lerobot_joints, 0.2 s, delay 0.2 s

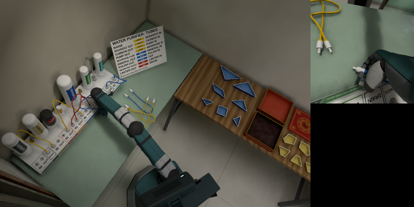R joints -11 59 47 85 -141, 691 88 17, 38 -31 -87, -80 36 -48, 2, tips 18 35 105, 18 58 108, 6 45 63. Torso joints 480. Base. Camera -12 351 1580, 32 -33 -89, -56 -82 11
{"j1.pos": -10.9, "j2.pos": 58.7, "j3.pos": 46.5, "j4.pos": 85.1, "j5.pos": -140.8, "grip.pos": 2, "thumb_x.pos": 17.5, "thumb_y.pos": 34.6, "thumb_z.pos": 105.1, "index_x.pos": 18.3, "index_y.pos": 57.8, "index_z.pos": 108.1, "middle_x.pos": 6.4, "middle_y.pos": 45.0, "middle_z.pos": 63.3, "t1.pos": 480.0, "forward.pos": 0.0, "left.pos": 0.0, "turn_left.pos": 0.0}

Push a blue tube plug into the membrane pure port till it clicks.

{"j1.pos": -11.7, "j2.pos": 48.8, "j3.pos": 59.6, "j4.pos": 74.6, "j5.pos": -134.0, "grip.pos": 0, "thumb_x.pos": 19.9, "thumb_y.pos": 49.9, "thumb_z.pos": 97.8, "index_x.pos": 22.1, "index_y.pos": 40.8, "index_z.pos": 97.1, "middle_x.pos": 6.4, "middle_y.pos": 45.0, "middle_z.pos": 63.2, "t1.pos": 480.0, "forward.pos": 0.1, "left.pos": 0.0, "turn_left.pos": 0.0}
